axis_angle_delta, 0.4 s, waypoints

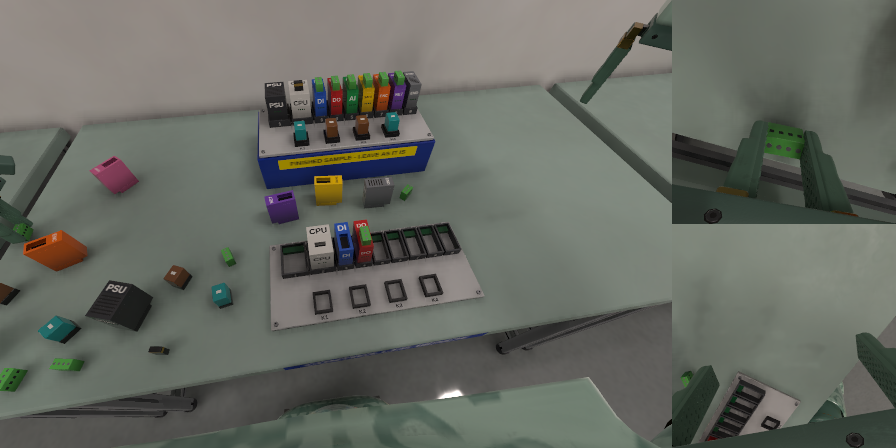R 452 -469 251, 0 0 -100, -70 -71 0, 110. L 521 569 28, -1 1 -100, -99 -14 1, 27. Base. Head -7 55. Camera 156 -9 469, 57 -7 -82, -12 -99 0

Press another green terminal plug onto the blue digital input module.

right position: 0.0 0.0 0.0
left position: -0.5 -2.9 6.8; rotation: 0.04 -0.24 -0.97 0.5; gripper: 1.7
base: 0.0 0.0 0.0
